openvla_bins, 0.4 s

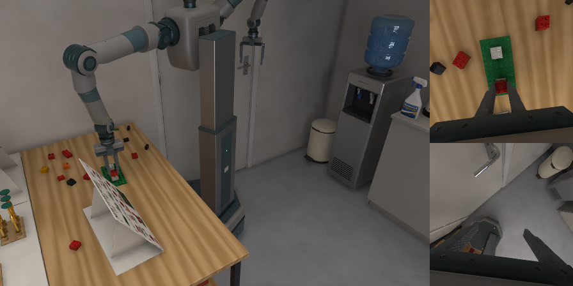R 247 -550 2205, 0 85 53, 96 14 -22, 128. L -502 141 1609, 0 85 53, 89 -24 39, 30. Base. Camera 1030, 0 -85 -53

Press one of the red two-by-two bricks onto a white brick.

128 128 128 128 128 128 255 129 130 129 128 128 128 0 128 128 128
